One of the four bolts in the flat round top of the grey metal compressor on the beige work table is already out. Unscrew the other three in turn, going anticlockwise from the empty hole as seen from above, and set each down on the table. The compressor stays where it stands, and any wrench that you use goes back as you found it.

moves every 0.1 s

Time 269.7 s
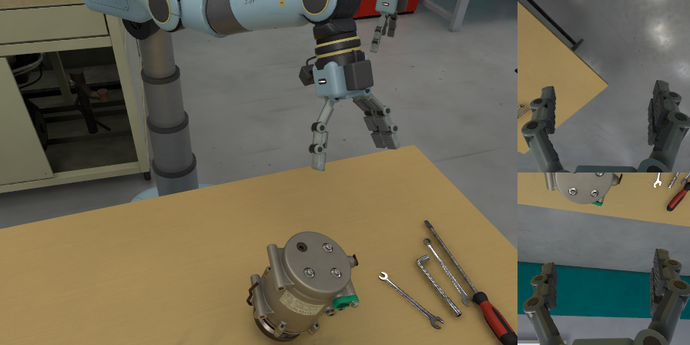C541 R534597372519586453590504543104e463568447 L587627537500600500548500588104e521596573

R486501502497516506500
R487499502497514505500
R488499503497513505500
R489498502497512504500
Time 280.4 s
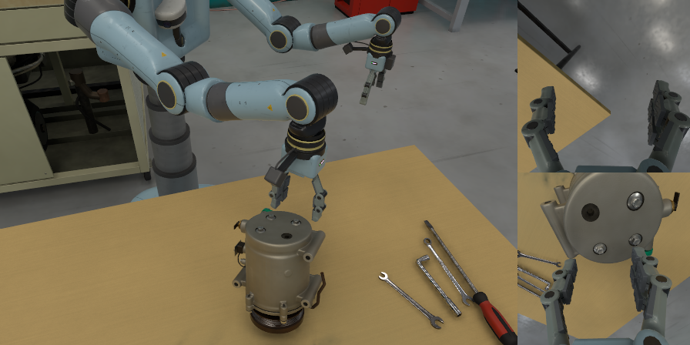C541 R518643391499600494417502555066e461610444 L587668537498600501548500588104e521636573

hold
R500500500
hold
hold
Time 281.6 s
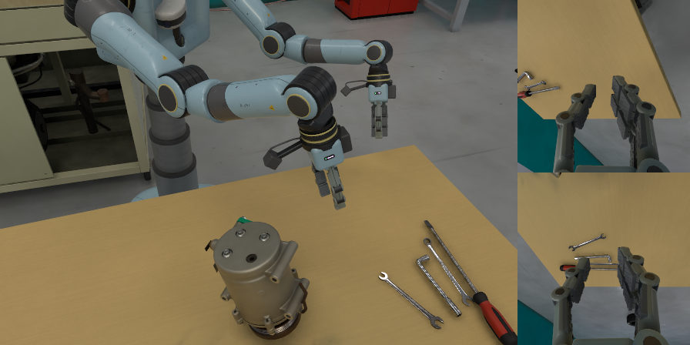C541 R537639395533594496487509599036e461613445 L589680497510586450530546584014e516639568

R525505505505535487500 L499502446472483503500
R524508505504536487500 L499499450472482505500
R523511505503536486500 L501496455472481507500
R522510505504535485500 L502495460473479508500
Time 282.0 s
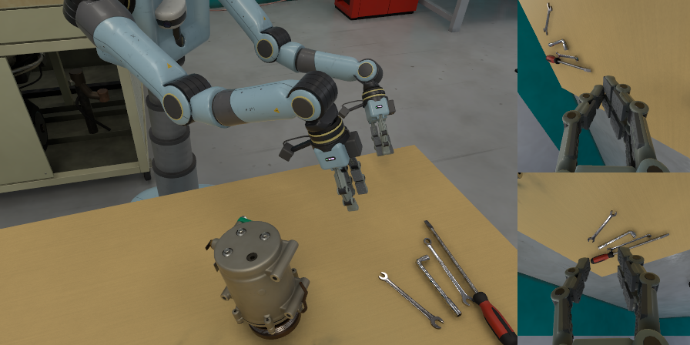C541 R546642397543589484531502595036e462621450 L589679480518567428510572569000e512641566

R521508507506534484500 L503495466474478510500
R520506508507533482500 L504495473475479510500
R519504509508532480500 L503497485483486507500
R517502509508529480500 L501499495493493503500
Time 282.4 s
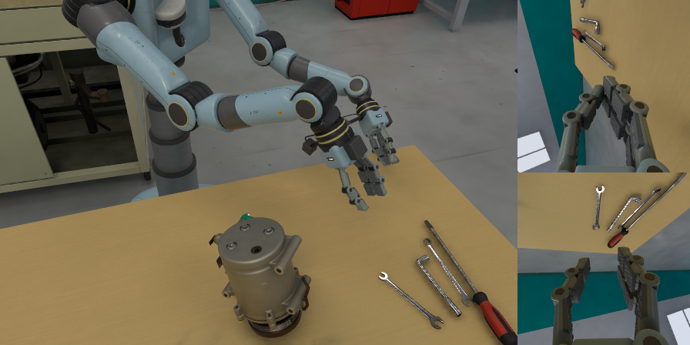C541 R555645400554578468571478567036e462629457 L590678469532545416484589542000e508643563

R510500506506518486500
R504500503502507494500
hold
R499500500500500500500
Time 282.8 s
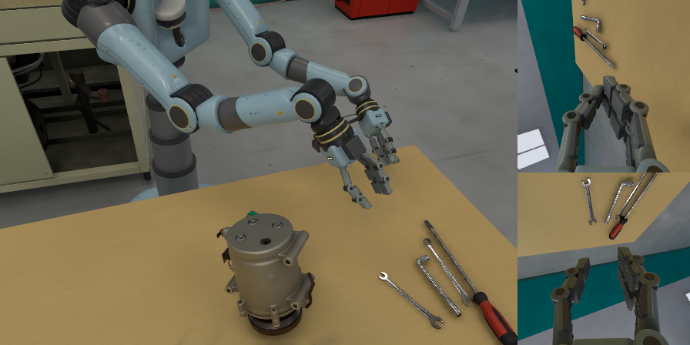C541 R557645401557574465575470558036e461633460 L590678469533545417484589542000e507644563

hold
hold
hold
hold
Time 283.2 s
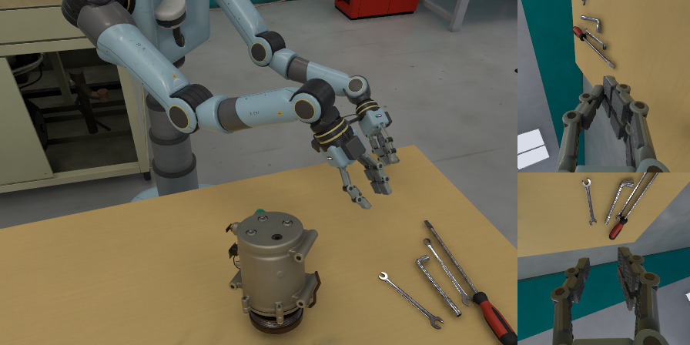C541 R557645401557574465575470558036e461633460 L590678469533545417484589542000e507644563

L500499500
hold
Re502502500 Le500504500
R500498500
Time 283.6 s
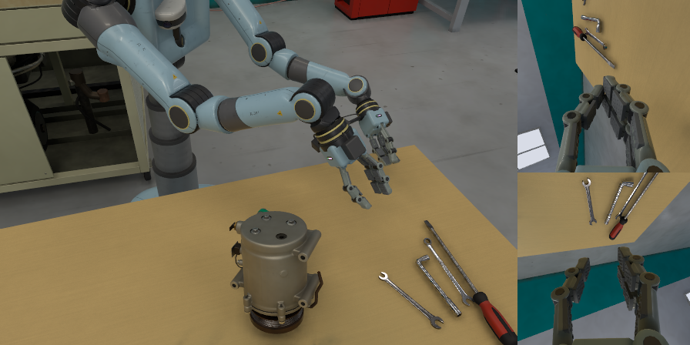C541 R557645401557574465575470558036e461633460 L590678469533545417484589542000e507644563

Re502505499 Le499510500
Re503505499 Le499510500
Re503508499 L499499500e499513500
Re503507498 Le499513499
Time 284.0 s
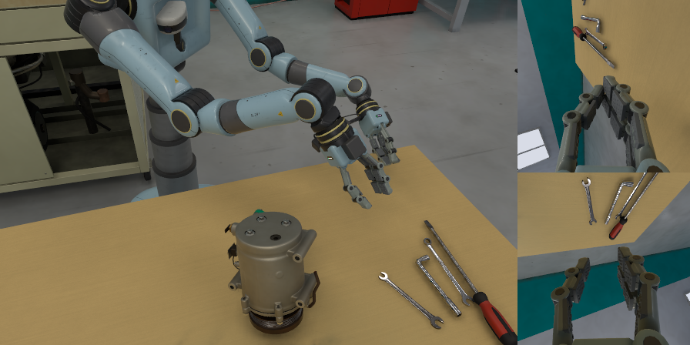C541 R557645401557574465575470558036e462635460 L590678469533545417484589542000e507648563

Re504508498 Le499515499
Re504509498 Le499516499
Re505510498 Le499517499
Re505510497 Le500518499
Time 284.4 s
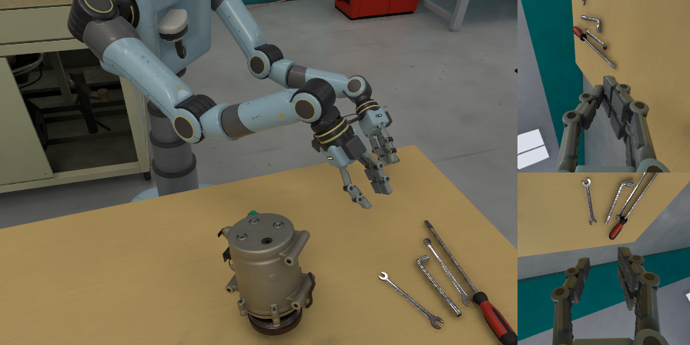C541 R557645401557574465575470558036e464639459 L590678469533545417484589542000e506654563

R500498500e506511497 Le500519498
Re506511497 Le501520498
Re507512496 Le501521498
Re507512496 L500498500e502521497
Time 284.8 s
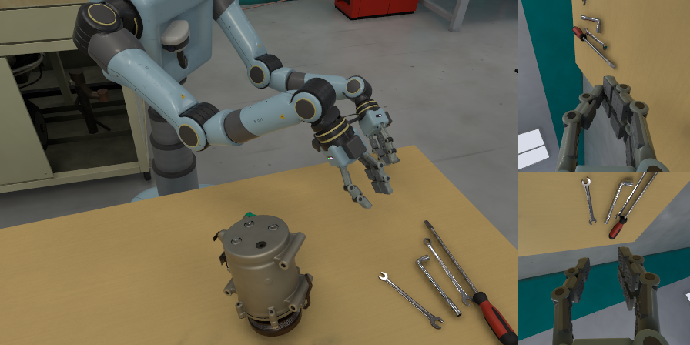C541 R557645401557574465575470558036e466644457 L590678469533545417484589542000e506662562

Re507513496 Le502521497
R500498500e508512496 Le503521496
Re508512496 Le503522496
Re508512496 Le504522496
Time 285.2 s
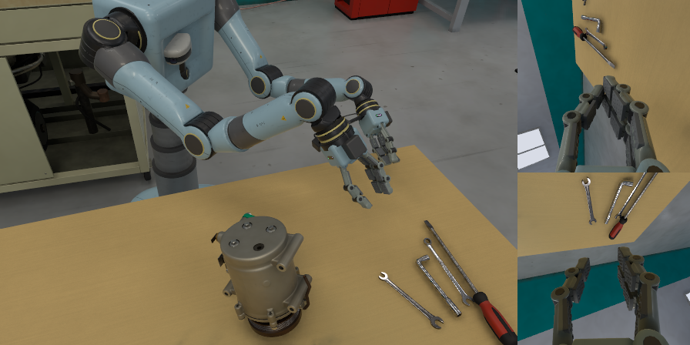C541 R557645401557574465575470558036e469649455 L590677469533545417484589542000e507670560

Re508512496 Le504521496
Re508511496 Le505520495
R500498500e508511496 Le505520495
Re509511496 Le505520495
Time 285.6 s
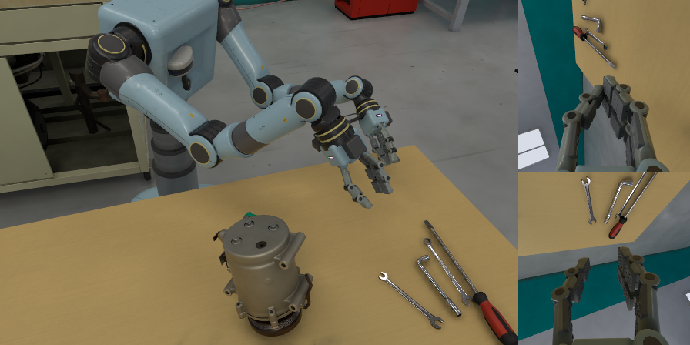C541 R557644401557574465575470559036e472653454 L590678469533545417484589542000e509679558

Re509511496 L500499500e506520495
Re509510496 Le507519494
Re509510496 Le507519494
Re509510496 Le507519494
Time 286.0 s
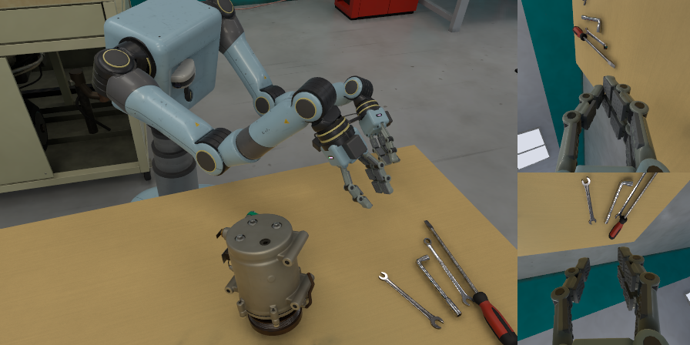C541 R557645401557574465575470558036e476658452 L590677469533545417484589542000e511686556

Re509510496 Le507519494
R500499500e509509496 Le508518494
Re509509496 Le508518494
Re509509496 Le508517493
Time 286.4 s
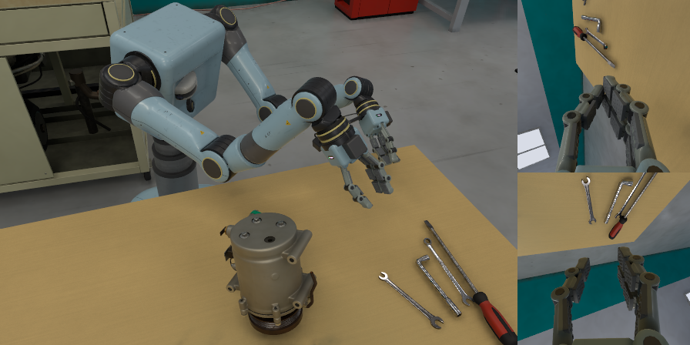C541 R557645401557574465575470559036e479662450 L590677469533545417484589542000e514694553

Re509509496 Le508517493
Re509508496 L500499500e509516493
Re509508496 Le509516493
Re509508496 Le509516493
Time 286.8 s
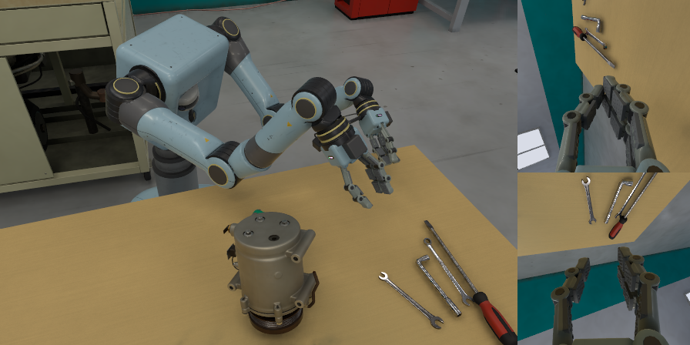C541 R557645401557574465575470559036e482665448 L590677469533545417484589542000e517700550

R500500500e509507496 Le510516493
Re509507496 Le510516493
Re508506497 L500500500e509514493
Re507505497 Le508512494
